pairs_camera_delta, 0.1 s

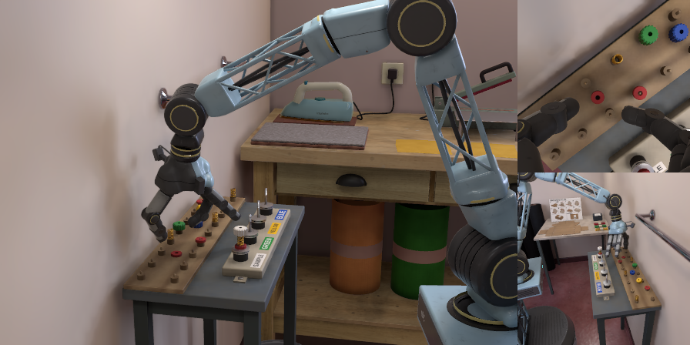R -167 118 1517, -12 87 49, 78 -22 59, 53, tips 0 -44 170, 30 124 157, 0 32 160, -30 125 157. Camera 607, 0 -96 -28

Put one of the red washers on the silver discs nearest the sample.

position x=-3 y=+5 z=+2 rotation rx=+0.0 ry=-2.5 rz=+1.3 grip=-12 thumb thumb_x=+0 thumb_y=+10 thumb_z=-13 index index_x=+0 index_y=+1 index_z=+0 middle middle_x=+0 middle_y=-4 middle_z=-1 ring ring_x=+0 ring_y=+0 ring_z=+0
